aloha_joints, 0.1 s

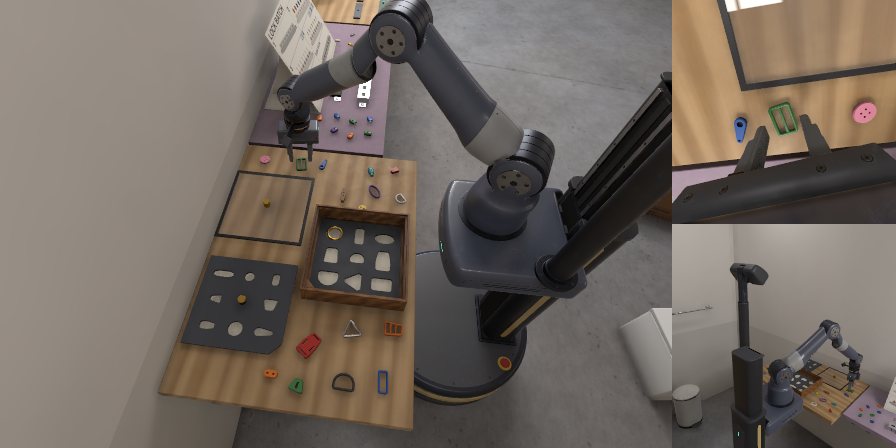R joints 21 60 68 0 52 -119, 573 -196 36, 0 0 -100, 99 15 0, 44. Torso joints 525. Base. Camera 382 596 871, 6 -56 -83, -99 -12 1
[0.366, 1.046, 1.181, 0.000, 0.912, -2.083, 0.40, 0.525, 0.000, 0.000, 0.000]

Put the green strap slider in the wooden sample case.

[0.366, 1.077, 1.177, 0.000, 0.887, -2.126, 0.40, 0.525, 0.000, 0.000, 0.000]
